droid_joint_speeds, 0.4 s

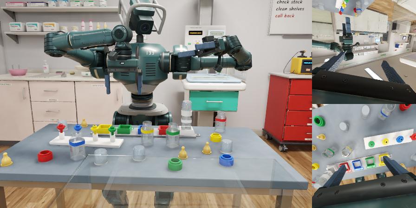R joints 105 18 -87 96 -75 96 -101, 417 -16 209, 0 0 -100, 0 -100 0, 110. L joints 86 94 -69 124 -23 36 -68, 407 227 360, 48 -87 -12, 86 45 23, 110. Torso joints 348. Base. Camera 1267 150 354, -97 -5 -22, -5 100 1

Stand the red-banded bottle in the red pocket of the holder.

[0.00, 0.00, 0.00, 0.00, 0.00, 0.00, 0.00, 0.00, 0.05, -0.19, 0.12, 0.17, -0.63, 0.96, -0.73, 0.00, 0.000, 0.000, 0.000, 0.000]
